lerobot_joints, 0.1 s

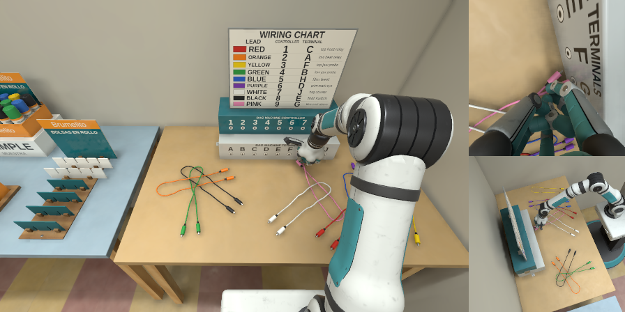R joints 12 30 100 5 35 58, 658 -110 884, 25 -1 -97, 29 -95 8, 9, tips 0 23 110, 11 -5 147, 7 10 146, 2 -2 127, 21 10 84. Torso joints 608. Base. Head 0 45. Camera 24 186 1557, 71 0 -71, 0 -100 0
{"j1.pos": 11.6, "j2.pos": 30.1, "j3.pos": 100.3, "j4.pos": 4.6, "j5.pos": 35.2, "j6.pos": 57.7, "grip.pos": 6, "thumb_x.pos": 0.0, "thumb_y.pos": 23.1, "thumb_z.pos": 109.6, "index_x.pos": 11.2, "index_y.pos": -4.8, "index_z.pos": 146.8, "middle_x.pos": 6.5, "middle_y.pos": 9.6, "middle_z.pos": 146.5, "ring_x.pos": 1.8, "ring_y.pos": -2.2, "ring_z.pos": 127.2, "little_x.pos": 21.1, "little_y.pos": 10.0, "little_z.pos": 84.3, "t1.pos": 608.4, "forward.pos": 0.0, "left.pos": 0.0, "turn_left.pos": 0.0, "pan.pos": 0.1, "tilt.pos": 45.0}

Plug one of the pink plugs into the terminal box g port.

{"j1.pos": 11.7, "j2.pos": 29.8, "j3.pos": 101.1, "j4.pos": 5.6, "j5.pos": 33.1, "j6.pos": 56.3, "grip.pos": 11, "thumb_x.pos": 0.0, "thumb_y.pos": 28.2, "thumb_z.pos": 99.8, "index_x.pos": 8.9, "index_y.pos": 1.4, "index_z.pos": 144.6, "middle_x.pos": 8.6, "middle_y.pos": 2.9, "middle_z.pos": 144.1, "ring_x.pos": 6.9, "ring_y.pos": -9.3, "ring_z.pos": 116.9, "little_x.pos": 20.0, "little_y.pos": 7.0, "little_z.pos": 92.5, "t1.pos": 608.4, "forward.pos": 0.2, "left.pos": 0.1, "turn_left.pos": 0.0, "pan.pos": 0.0, "tilt.pos": 45.0}
